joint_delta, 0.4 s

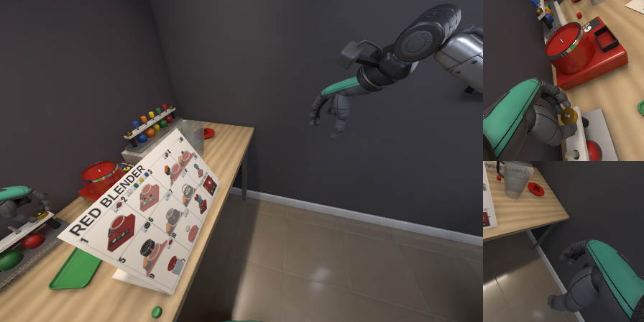R joints 86 61 -57 110 77 -84 31, 497 -217 367, -1 1 -100, 97 26 -1, 63, tips 15 7 125, 24 85 125, 6 85 125, -10 40 66, -22 39 59. L joints -11 68 24 68 91 -59 -41, 407 655 111, 2 -1 -100, -100 9 -2, 25, tips 19 -25 124, 24 -67 126, 5 -64 124, -10 -42 56, -22 -42 51. Torso joints 319. Base. Head 0 36. Camera 112 1 567, 78 0 -63, 0 -100 0

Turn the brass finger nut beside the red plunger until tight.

R500500500500500500500501t500500500i500500500m500500500r500500500l500500500 L386487578616328561828512t499505500i500493500m500492500r500501503l501502502 B500500500 E499499
